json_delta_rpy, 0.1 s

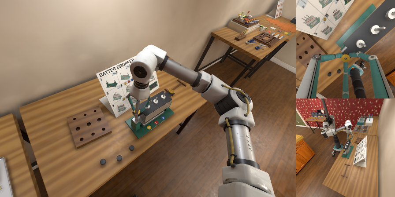R 500 -380 1048, 0 0 -100, -99 -12 0, 24, tips 0 -18 199, 16 10 199, -16 9 199. Base. Camera 266 -92 1627, 34 -53 -78, -73 -67 13

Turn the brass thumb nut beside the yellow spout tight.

{"arm": {"rotation": {"roll": 0.0, "pitch": 0.0, "yaw": -12.4}, "grip": 0.05}}
